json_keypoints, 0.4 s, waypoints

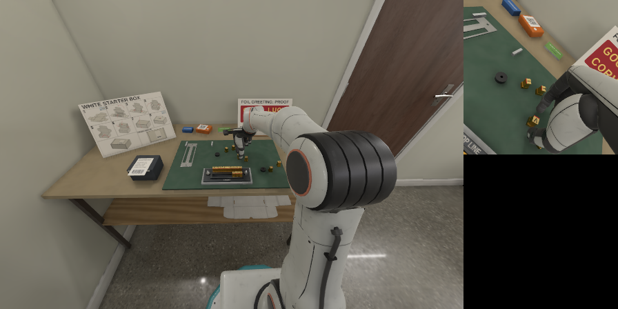R 678 83 53, -5 -1 -100, 98 18 -5, 18, tips 21 39 177, 23 95 178, 8 62 106, -14 57 94, -30 56 84. Base. Head -3 40. Camera 27 153 590, 77 -3 -64, -4 -100 0
{"arm": {"points": [684.1, 84.2, 172.8, 659.6, 79.3, 53.9, 697.0, 86.0, 52.0], "thumb": [21.4, 38.8, 177.0], "index": [22.5, 94.6, 178.5], "middle": [8.2, 61.9, 105.6], "ring": [-13.8, 57.3, 94.0], "little": [-29.9, 55.7, 84.5]}, "base": [0.0, 0.0, 0.000], "head": [-0.044, 0.697]}

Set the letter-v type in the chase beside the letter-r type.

{"arm": {"points": [683.6, 83.7, 166.5, 668.0, 80.5, 47.1, 688.0, 84.1, 46.1], "thumb": [21.5, 50.9, 176.6], "index": [23.6, 81.6, 178.5], "middle": [8.4, 62.0, 105.5], "ring": [-14.2, 57.4, 93.6], "little": [-30.3, 55.8, 83.8]}, "base": [0.2, 0.1, 0.000]}
